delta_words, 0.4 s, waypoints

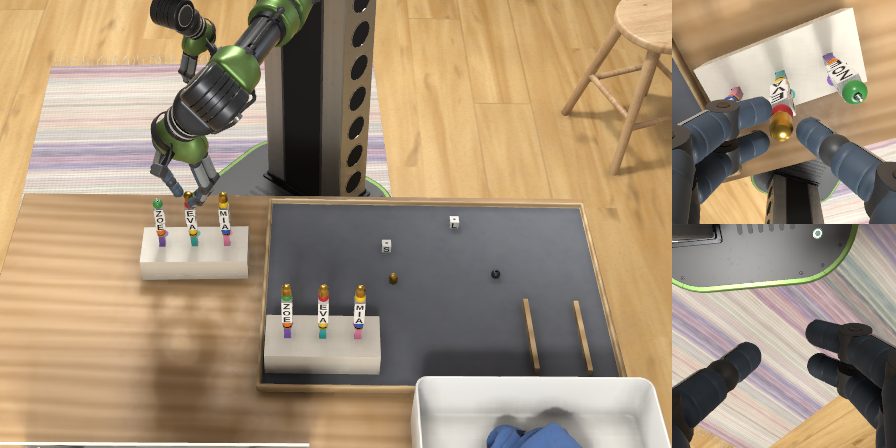R -288 1461 1844, -1 100 0, -62 0 -78, 27, tips 0 -23 145, 12 22 147, -12 22 147. L -217 1112 1108, 0 100 0, -92 0 40, 15, tips 0 16 146, 12 -16 146, -12 -16 146. Base. Camera 2102, 2 73 68, 100 -2 0

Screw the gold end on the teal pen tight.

R right 0 close 1t500500500i500500500m500500500 L near 3 ccw 47 close 1t500500500i500500500m500501500 B500500500
